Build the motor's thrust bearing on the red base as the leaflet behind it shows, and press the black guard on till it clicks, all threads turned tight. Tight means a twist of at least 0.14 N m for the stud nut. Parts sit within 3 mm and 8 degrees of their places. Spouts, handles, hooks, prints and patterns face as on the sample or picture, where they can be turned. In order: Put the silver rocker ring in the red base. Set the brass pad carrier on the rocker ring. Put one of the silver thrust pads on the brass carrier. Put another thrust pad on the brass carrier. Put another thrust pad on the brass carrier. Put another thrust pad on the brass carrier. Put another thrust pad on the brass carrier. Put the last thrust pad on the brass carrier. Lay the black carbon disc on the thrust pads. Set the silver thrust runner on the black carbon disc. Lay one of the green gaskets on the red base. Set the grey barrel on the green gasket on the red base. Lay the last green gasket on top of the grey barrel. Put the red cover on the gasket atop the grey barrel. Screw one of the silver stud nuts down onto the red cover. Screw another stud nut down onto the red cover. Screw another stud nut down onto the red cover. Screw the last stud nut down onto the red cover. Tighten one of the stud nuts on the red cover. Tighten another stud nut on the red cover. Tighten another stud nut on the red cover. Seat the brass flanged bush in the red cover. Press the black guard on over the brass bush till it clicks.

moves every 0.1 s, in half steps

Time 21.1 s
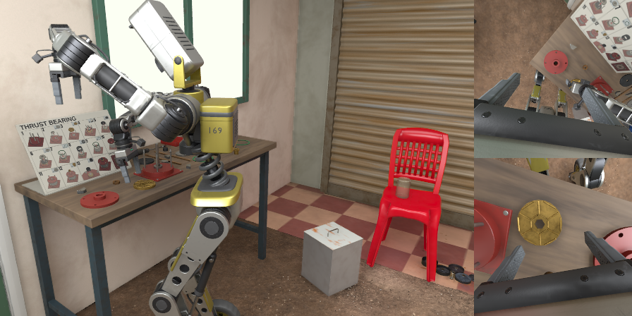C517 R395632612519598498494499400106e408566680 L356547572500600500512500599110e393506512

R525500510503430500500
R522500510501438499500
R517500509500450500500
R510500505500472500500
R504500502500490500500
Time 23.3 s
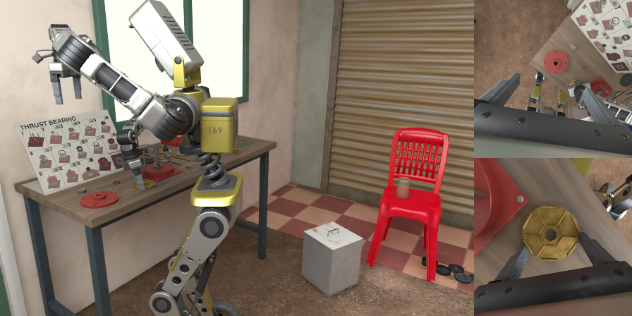C517 R400642614517598508543500410089e407570677 L356547572500600500512500599110e393506512

R500472500
R500440500
R497410503500502500500
R501394510501502499500
R505392520501504499500e513438523
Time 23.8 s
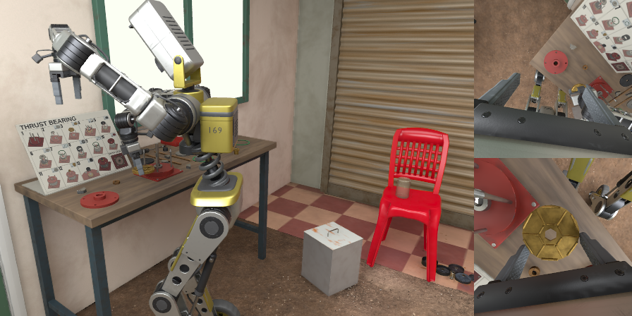C517 R400623615517598508542500409089e407562680 L356547572500600500512500599110e393506512

R507398532501506499500
R509408549500510500500
R509420564500514500500
R514440581501518499500
R517462593501520499500
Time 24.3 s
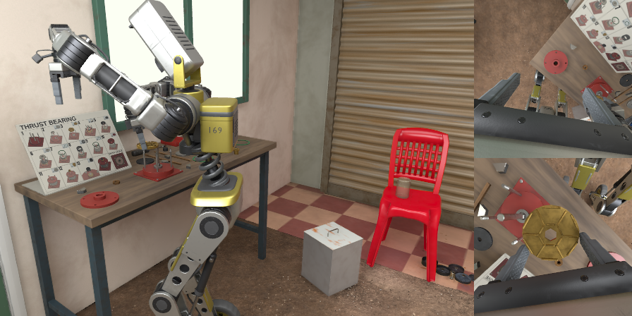C517 R403603632518598506530500405089e421550692 L356547572500600500512500599110e393506512

R516488599501520499500
R518506597501520499500
R516514583501518499500
R511516563500514500500
R504510534
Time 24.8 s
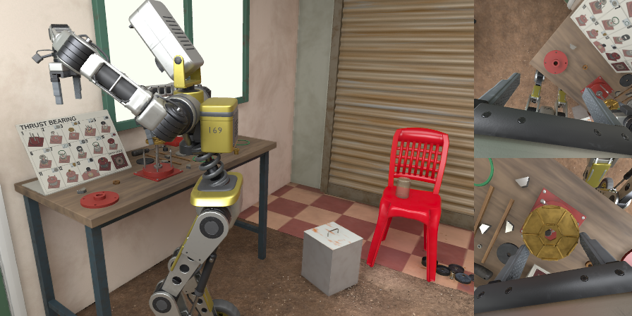C517 R407605653519598503515500401089e445553703 L356547572500600500512500599110e393506512

hold
R500498500501500499500
hold
hold
R500506497
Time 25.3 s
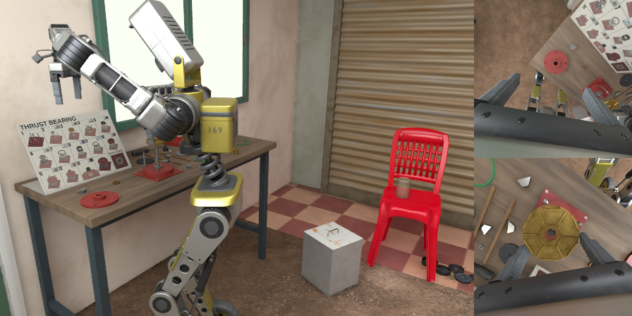C517 R407605653519598503515500401089e447553703 L356547572500600500512500599110e393506512

R500516497
R501528499
R500540500
R500556500e494506500
R500566500
